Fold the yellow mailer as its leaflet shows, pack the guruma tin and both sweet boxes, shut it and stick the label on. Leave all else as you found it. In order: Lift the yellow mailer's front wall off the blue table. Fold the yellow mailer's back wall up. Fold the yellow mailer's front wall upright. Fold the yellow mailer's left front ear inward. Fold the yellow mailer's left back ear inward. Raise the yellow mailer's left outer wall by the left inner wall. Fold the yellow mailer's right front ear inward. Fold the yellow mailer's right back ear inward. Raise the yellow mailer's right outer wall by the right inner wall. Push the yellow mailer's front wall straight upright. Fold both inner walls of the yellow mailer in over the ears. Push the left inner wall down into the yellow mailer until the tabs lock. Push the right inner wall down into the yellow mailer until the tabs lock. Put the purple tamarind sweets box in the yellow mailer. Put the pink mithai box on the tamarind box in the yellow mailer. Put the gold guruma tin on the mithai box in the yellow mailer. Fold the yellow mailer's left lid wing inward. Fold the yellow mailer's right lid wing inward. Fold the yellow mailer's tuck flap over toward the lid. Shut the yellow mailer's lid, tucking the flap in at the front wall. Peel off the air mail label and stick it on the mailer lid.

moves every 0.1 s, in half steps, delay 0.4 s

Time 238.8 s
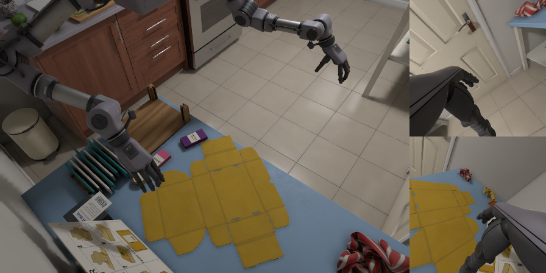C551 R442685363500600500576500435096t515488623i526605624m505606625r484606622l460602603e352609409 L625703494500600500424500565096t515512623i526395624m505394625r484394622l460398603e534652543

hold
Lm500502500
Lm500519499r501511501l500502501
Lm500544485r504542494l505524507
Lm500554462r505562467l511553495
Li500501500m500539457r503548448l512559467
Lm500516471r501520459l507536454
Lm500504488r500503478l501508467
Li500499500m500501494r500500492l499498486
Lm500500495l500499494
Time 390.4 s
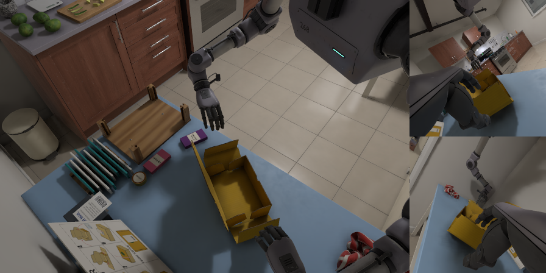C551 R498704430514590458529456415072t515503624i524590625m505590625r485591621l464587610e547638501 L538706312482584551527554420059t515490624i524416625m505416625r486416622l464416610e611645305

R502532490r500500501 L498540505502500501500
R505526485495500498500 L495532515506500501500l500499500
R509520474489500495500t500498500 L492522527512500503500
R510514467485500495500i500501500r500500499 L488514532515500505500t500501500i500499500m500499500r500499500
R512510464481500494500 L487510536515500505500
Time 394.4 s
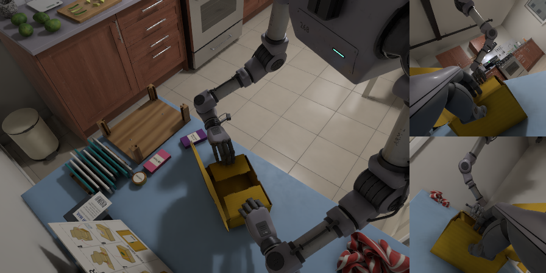C551 R509721397522574436524432430031t515524625i523570625m505570626r487570622l467571610e550655466 L527720344477573564524568431028t516473624i522431625m505429625r488435622l468434609e596655328

R502506496507500503500i500501500 L500510504491500496500i500498500
R502508496510500502500 L500512504487500494500r500499500
R502510496512500503500 L499514506487500494500
R502510496511500505500 L499516506487500494500m500505500
R501510498511500505500 L501520507487500494500m500506500
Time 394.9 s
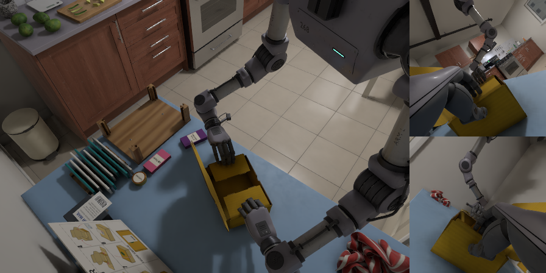C551 R509721397521575437525434429030t515524625i523569625m505570625r487570622l467571610e550655465 L527720344478574563524567430032t515476625i523430625m505428625r487430621l467430609e596655328

R501510498512500503500i500499501 L500524509485498494500i500503501m500508500
R501510498514500504500m500499500 L500528511484498493500m500509500
R502510501514500504500 L500530511482498492500i500504500m500510500
R502512501514500504500i500498500 L501534512482500490500i499506499m500511500
R500500504498500499500i500497499 L501502503502500501500i499507499m500513500r500501501
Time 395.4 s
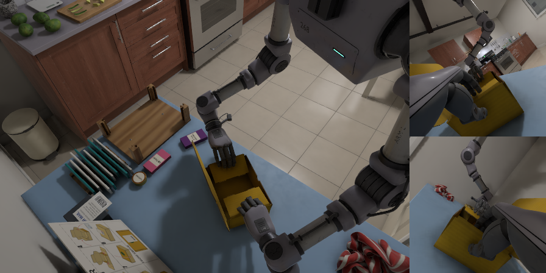C551 R509724395519581445527442423031t515524625i523571625m505570625r487570622l467571610e553655463 L527721344480580556525559424035t515477625i523427625m505425625r487430621l467429609e598656331

Ri500496499m500497500 Li499508499m500514500
Rm500496500 Li499506499m500512498
Ri500495499
Rm500496499 Lr500500499
Lm500509497
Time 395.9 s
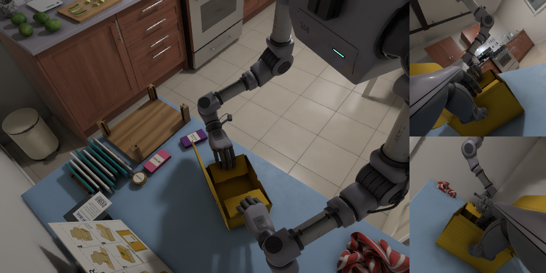C551 R509725395517584449528446421034t515523625i523572626m505572626r487571622l467571610e555656461 L526721344480582554525557422032t515477625i523430626m505429627r487430622l467429609e599656333

Ri500495499m500495498
Li500502499
hold
R500502504 L500506500i500501500
R500506504504500500500 L500502500m500508497
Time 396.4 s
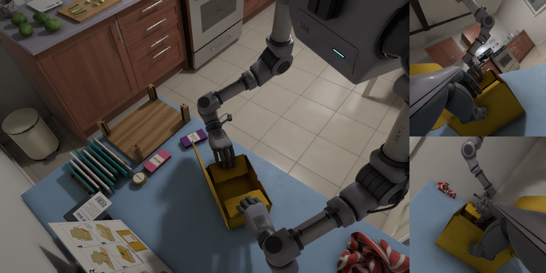C551 R509724395518584449528446421032t515524625i523571626m505571626r487570622l467571610e555656461 L526721345480582554526557422030t515477625i522432625m505431626r487430621l467429609e599656333

R500508504508500501500i500495499m500495498 L500496500i500501500m500507497
R502512505509500504500 L498496499i500499500
R503516503511500505500 Lt501498499
R503518503512500503500 Lt501497499i500498500m500504499
R502518505510500502500i499494499 Lt501496499m500502500
R502516505508500501500 Lt500495499
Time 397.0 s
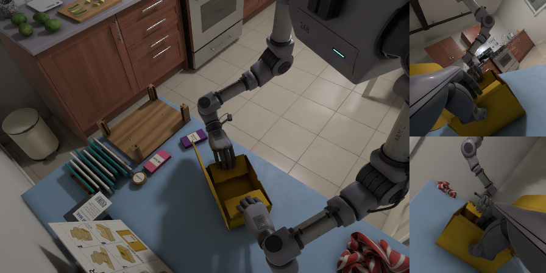C551 R509725395517585451528448419032t515524625i523571625m505571625r487570622l467571610e556656461 L526720345480583553526556422030t514478625i522433625m505433625r487430621l467429609e600656333

Ri499492499m500493500 Lm500501500
Lm500501500
Lm500501500
R501516507m500492499r500498499 Lt500496499m500501500
R502524505514500504500i499491499 Lt500496500m500501500
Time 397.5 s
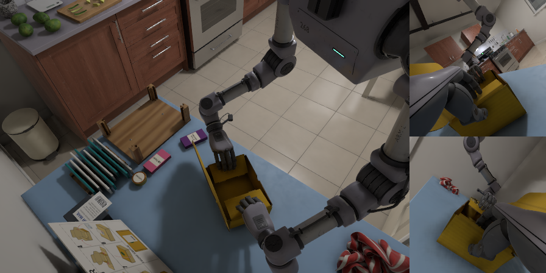C551 R509726395515588456529453417033t515524625i523572625m505572625r487571622l467571610e558656459 L526720344481583553526556421030t515478624i522431625m505433624r487430621l467429609e600656333

R504534502525500507500t499502499i499494499m500495499r500499500l500499500 Lm500500501
R505540502533500510500t500508498m500495499l501496500 Lm500500501
R506544507535500511500t501516496i499490498r500499500 L501500503m500501500
R505542509532500507500t502526492i499482496m500488497r500496499 Lt500499500m500501499
R505540513528500506500t503534487i498475494m500483496r500495499
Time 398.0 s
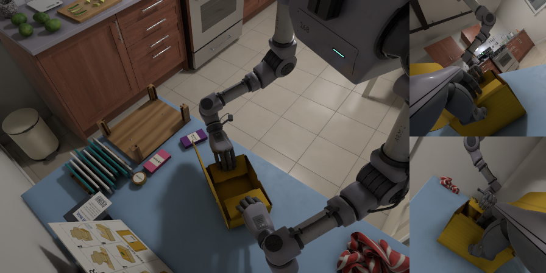C551 R509726394514589457530455416034t515524625i523572626m505572626r487571621l467571610e558656458 L526720344481583553526556421029t515476624i522431625m505432625r487430621l467429609e600656333

R504540517523500503500t502530490i498477496m500484497r500496500
R502542521t502524493i498481497m500485498r500497500l500498500 Lm500501499
R503544523t501519496i499484498m500487499r500498500
R503542523t500513497i499486498m500488499r500499500 Lt500499500
R503542523t500506499i499488500m500489500r500499500l500499500 Lt500500499
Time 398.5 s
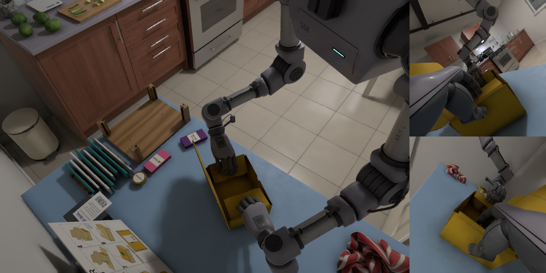C551 R509728393507597476532475409038t516525624i523578625m505579625r487576621l468568610e564655449 L526720344481583552526556421029t515475624i522431625m505430625r487430621l467429609e600656333

hold
Rr500499500
Ri499486499r500499500l500499500
Rr500499500 Lt500500501m500500501
Rr500499500l500499500
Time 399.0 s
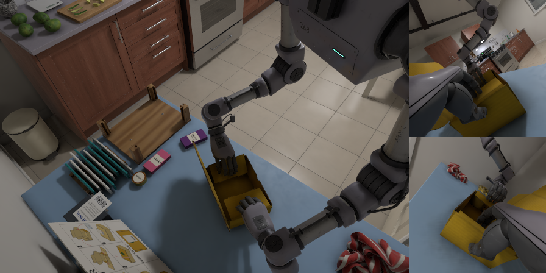C551 R509728394507597476533475409040t516526624i524580625m505581626r486578621l467570610e564656449 L526720344481583552526556421029t515475624i522431625m505430625r487430621l467429609e600656333

hold
R504538521507502499500r500500501l500500499
R504534521496500494500
R504530521489500491500
R504524521486500492500 Lm500499500
R505520519488500493500m500486498r500499500l500499501
R505516513490500493500
R504516511504500500500
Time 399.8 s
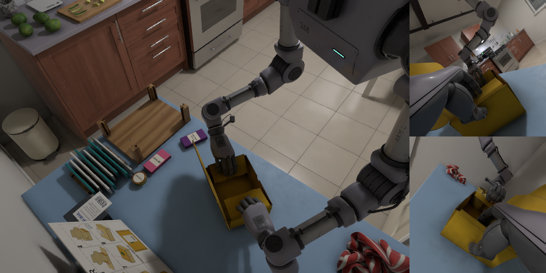C551 R509729394509595471532470410041t515527624i524583626m505583626r486581622l466573609e562656452 L526720344481583552526556421030t515476625i522431625m505431625r487430621l467429609e600656333

R505520509522500505500l500501500 L501502503
R507522503531500509500 Lm500501500
R507526505535500511500
R506528507529500508500
R504528511522500505500
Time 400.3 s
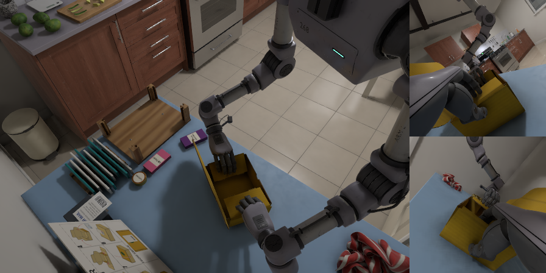C551 R508730395513591460530458414042t515525624i524582626m505582627r486581622l466575610e557656457 L526720344481583553526556421030t515476625i522431625m505430625r487430621l467429609e600656333

R503530514516500503500
R503530514
Lm500502500
hold
hold
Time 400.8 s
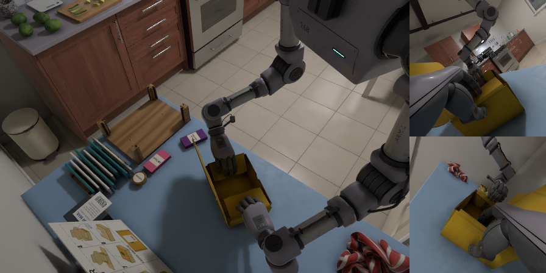C551 R509730395507597477532476408044t515523625i524582626m505582626r486581622l466576610e564656449 L526720344481583552526556421031t515476625i522431625m505429625r487430621l467429609e600656333

R504526517501500498500
R504524517489500495500
R504520517484500493500 Lm500503499
R503514514484500493500
R503510512484500493500
R504508511489500495500
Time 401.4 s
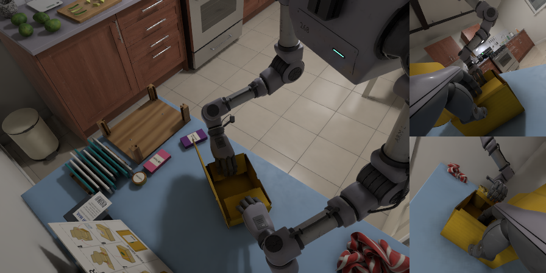C551 R509730395509596474532472409044t515523624i524582626m505583626r486582622l466576610e563656450 L526720344481583553526556421031t515476625i522431625m505429626r487430621l467429609e600656333

R503512508504500500500
R504514506522498505500
R505518502531498509500t501511498
R505522504533500510500i499485498m500487498r500499500 Lm500503499
R503524508526500509500
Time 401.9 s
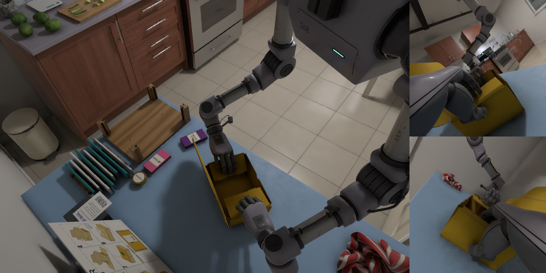C551 R509730396513591460530458414043t514523624i524581626m505582627r486581622l466576609e557656457 L526720344481583553526556421030t515476625i522431625m505430625r487430621l467429609e600656333

R504524511519500506500
R503526512
hold
hold
R503524514501500498500
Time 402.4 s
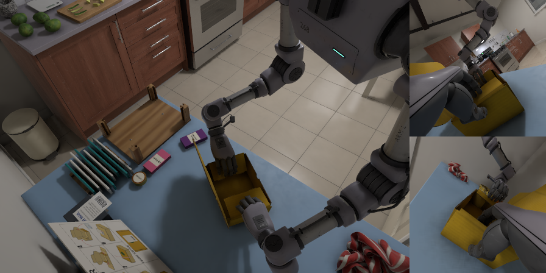C551 R509730395507597478532477408043t515523625i524580625m505581626r486581622l466576610e563656449 L526720344481583553526556421030t515476625i522431625m505430625r487430621l467429609e600656333

R503520514489500495500
R503516514484500493500
R501512512482500492500
R502510510482500492500
R502508510487500494500
R504510506504500502500t502513497i499484498r500498499 Lm500502500
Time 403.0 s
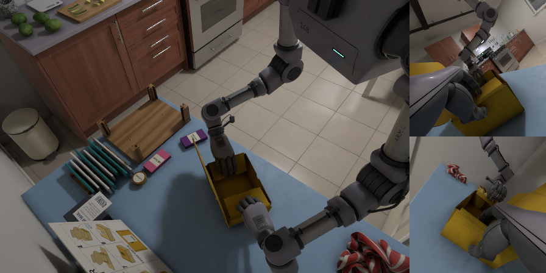C551 R509731395509596472531471410043t515523624i524581626m505581626r486581622l466576610e562656452 L526720344481583553526556421030t515476625i522431625m505430625r487430621l467429609e600656333

R505512504521498507500
R505516502529498508500t502514497i499483498m500486497r500498500
R505520502531500509500t502516497
R504522506525500507500 Lm500502500
R502524510519500506500
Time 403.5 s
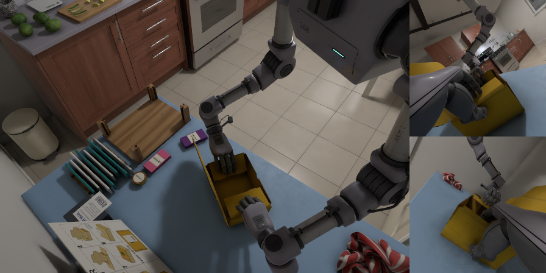C551 R509731396513592462530460413042t514524624i524581626m505581627r486581622l466576609e558656456 L526720344481583553526556421030t515476625i522431625m505431625r487430621l467429609e600656333

Ri499484498r500498500 Lm500502500
hold
R503524512510500502500
hold
hold
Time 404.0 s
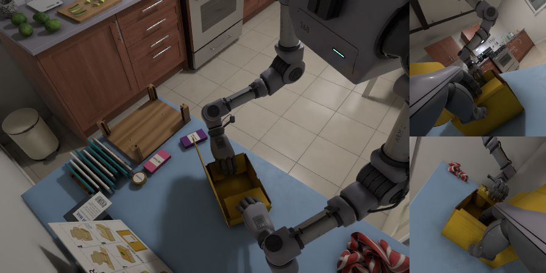C551 R509731395507597478532477408041t515523625i523579625m505580626r486579622l466576610e563656449 L526720344481583553526556421030t515476625i522431625m505430625r487430621l467429609e600656333

L510500487514500502500t500503500i500497501m500499500r500497500l499497501
L518498469528500506500t500502500i500498501m500500499r500499500l500499500
L519490456527500508500t500504500i500496500m500495500r500496500l499497500
L519482456521500507500t500504500i500496500m500493500r500496500l499496500
L519472452512500503500
L517462446t500496500i500503500m500503500r500502500l501503500
L496454444495498502500i500505500r500504500
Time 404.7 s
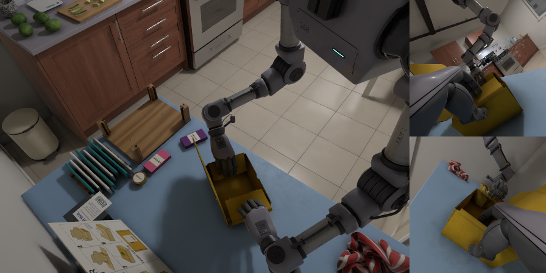C551 R509731395507597479532478408041t515523625i523579625m505580626r486579622l466576610e564656449 L528719341479577561525564428033t515478625i523428626m505430625r487428621l467427609e598655327

L473448442490496502500t500494500i499506500m500506500r500504500l501505500
L455452448490496502500t500494500i499506500m500505500r500504500l501505500
Rt501513497i499488499m500490499 L446464454492496503500t500495500i499507500m500505500r500504500l501505500
R506518507503500499500t500504499i500496500m500496500r500499500 L432482461495498502500t500495500m500505500r500504500l501505500
R509512504495502496500t500499500i500501500m500500501r500501500 L421498472t500495500i500505500m500505500r500504500l501505500
